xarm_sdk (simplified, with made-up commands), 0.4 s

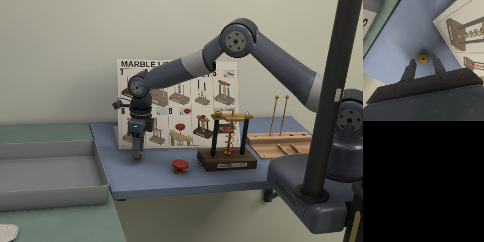R 409 501 30, -1 0 -100, 89 -46 0, 42. Base. Camera -1137 889 805, 87 -30 -38, -29 -95 9
arm.set_servo_cartesian([408.8, 500.9, 30.4, -179.8, 0.2, 62.6])
arm.set_gripper_position(326)
base.move(0.0, 0.0, 0.0)

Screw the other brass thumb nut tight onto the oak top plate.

arm.set_servo_cartesian([408.5, 500.8, 15.4, -180.4, 0.0, 62.6])
base.move(0.0, -0.2, 0.0)
